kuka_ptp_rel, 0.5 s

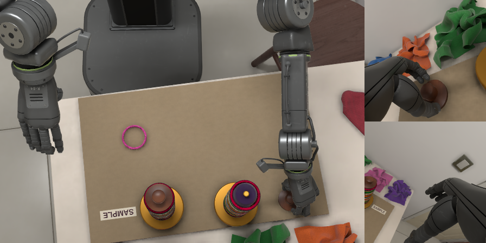R joints 132 28 -115 96 -88 67 -113, 563 -80 468, 0 0 -100, 100 0 0, 81, tips 13 -10 103, 18 89 104, 3 90 105, -11 90 102, -24 88 86. L joints 45 32 -43 43 34 -40 36, 655 400 33, 4 -6 -100, -91 -42 -1, 46, tips 13 -10 104, 20 -67 105, 5 -70 105, -8 -34 55, -17 -33 50. Torso joints 798. Camera 802 122 1370, -25 1 -97, 2 100 1

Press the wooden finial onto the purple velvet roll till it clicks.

L: PTP_REL {A1 0.08, A2 -0.18, A3 0.01, A4 -0.44, A5 0.05, A6 0.23, A7 -0.19}
L: GRIP(29.9)
L: SET_thumb({thumb_x 0.0, thumb_y -5.9, thumb_z 0.0})
L: SET_index({index_x 0.0, index_y 6.7, index_z 0.0})
L: SET_middle({middle_x -0.1, middle_y 7.7, middle_z 0.0})
